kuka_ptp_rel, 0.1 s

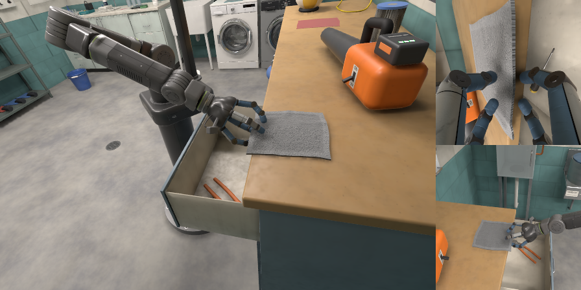R joints 72 55 78 126 133 -5 25, 550 102 230, 60 60 -53, -77 23 -60, 51, tips 0 -34 147, 34 0 146, 0 34 147, -34 0 147. Camera 979 -210 624, -71 31 -63, 49 86 -13

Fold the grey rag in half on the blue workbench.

PTP_REL {A1 0.14, A2 -0.04, A3 0.27, A4 -0.03, A5 0.06, A6 -0.21, A7 0.07}
GRIP(49.3)
SET_thumb({thumb_x 0.0, thumb_y 2.8, thumb_z 0.2})
SET_index({index_x -2.8, index_y 0.2, index_z 0.3})
SET_middle({middle_x 0.0, middle_y -2.3, middle_z 0.4})
SET_ring({ring_x 2.2, ring_y 0.0, ring_z 0.4})
